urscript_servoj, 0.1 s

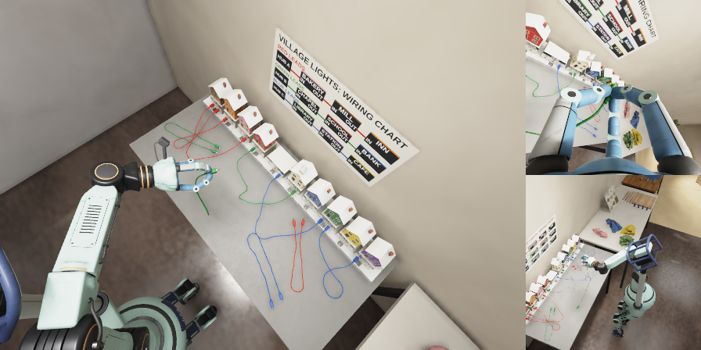R joints -51 3 99 100 -74 -15, 485 206 526, 84 -42 -34, -25 -86 44, 4, tips 0 -12 144, 4 2 142, -11 8 145. Torso joints 285. Base. Camera 388 -84 1247, 27 23 -93, 74 -67 5
servoj([-0.8821, 0.0533, 1.7321, 1.7533, -1.2916, -0.2690])
rq_move(248)
set_thumb([0.000, -0.012, 0.144])
set_index([0.004, 0.002, 0.142])
set_middle([-0.011, 0.008, 0.145])
set_torso([0.285])
set_base([0.000, 0.000, 0.0000])

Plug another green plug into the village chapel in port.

servoj([-0.8659, 0.0637, 1.8631, 1.7084, -1.2511, -0.1472])
rq_move(253)
set_thumb([-0.001, 0.006, 0.132])
set_index([-0.001, -0.001, 0.139])
set_middle([0.008, -0.014, 0.126])
set_base([0.000, 0.000, 0.0001])
